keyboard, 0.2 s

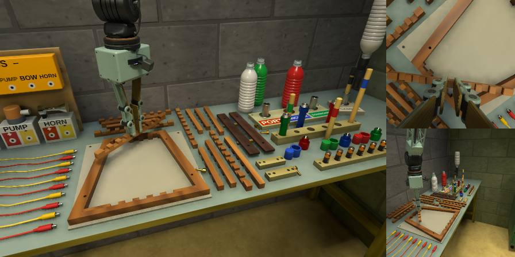R -191 347 621, -3 100 1, -54 -1 -84, 14. Base. Camera 429, -1 50 87, 100 2 0

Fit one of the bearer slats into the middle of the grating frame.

> d5 s18 q8 x14
